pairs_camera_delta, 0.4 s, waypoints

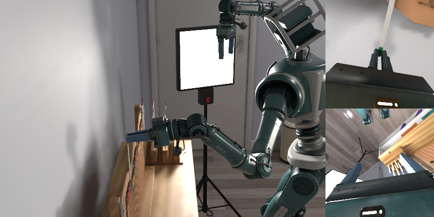R 288 -248 1862, 3 94 35, -49 31 -81, 110. L -100 90 1270, -98 18 8, -2 34 -94, 11. Base. Camera 849, -3 -94 -35

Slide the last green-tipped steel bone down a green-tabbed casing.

R: position x=+0 y=+0 z=+0 | L: position x=+5 y=+85 z=+31 rotation rx=+0.5 ry=-0.3 rz=-0.6 grip=-1 | base forward=+0 left=+0 turn_left=+0.0
